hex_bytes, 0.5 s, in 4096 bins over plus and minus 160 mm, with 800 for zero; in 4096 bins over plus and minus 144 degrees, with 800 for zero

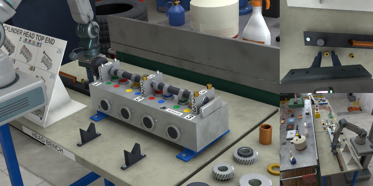R -239 695 1591, 0 100 0, -80 0 60, 32. Base. Camera 712, -4 43 90, 100 9 0

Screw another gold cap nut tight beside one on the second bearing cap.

805805803800800800EBD800800800
